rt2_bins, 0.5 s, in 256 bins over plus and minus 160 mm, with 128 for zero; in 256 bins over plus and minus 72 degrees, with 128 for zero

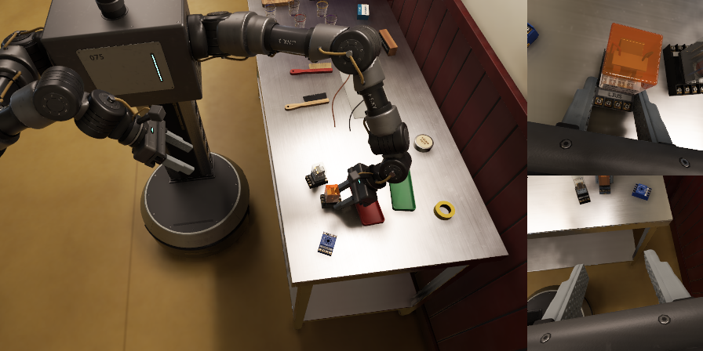R 447 157 1155, 9 66 -74, 98 6 17, 62. L 456 542 872, -3 -62 -78, -100 5 0, 39. Camera 953 301 1866, -52 3 -85, 12 99 -4

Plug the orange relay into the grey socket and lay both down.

0 128 128 128 128 128 128 111 128 128 124 128 128 128 252
